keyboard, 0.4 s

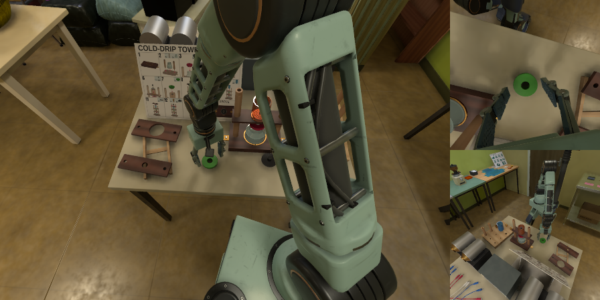R -58 648 356, 1 100 0, -89 1 -45, 79. Base. Camera 695, 0 86 51, 100 0 0

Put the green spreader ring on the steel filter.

> f6
